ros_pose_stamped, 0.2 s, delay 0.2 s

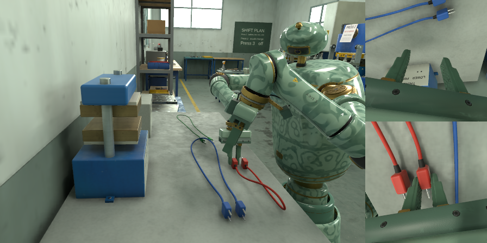R 415 144 22, 0 15 -99, 100 -4 0, 17. L 513 397 195, 29 -17 -94, 49 87 0, 54. Base. Camera 705 1002 441, -10 -95 -29, -99 10 3
right_pose: {position: {x: 0.4154, y: 0.1436, z: 0.0223}, orientation: {x: -0.719, y: -0.691, z: -0.055, w: 0.055}}
right_gripper: {position: 0.0170}
left_pose: {position: {x: 0.5125, y: 0.3966, z: 0.1949}, orientation: {x: 0.250, y: 0.953, z: -0.044, w: 0.163}}
left_gripper: {position: 0.0541}
base: {forward: 0.0000, left: 0.0000, turn_left: 0.000}

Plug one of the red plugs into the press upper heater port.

right_pose: {position: {x: 0.4159, y: 0.1438, z: 0.0458}, orientation: {x: -0.719, y: -0.691, z: -0.059, w: 0.056}}
right_gripper: {position: 0.0001}
left_pose: {position: {x: 0.5125, y: 0.3965, z: 0.1950}, orientation: {x: 0.251, y: 0.953, z: -0.044, w: 0.163}}
base: {forward: 0.0002, left: 0.0000, turn_left: 0.001}
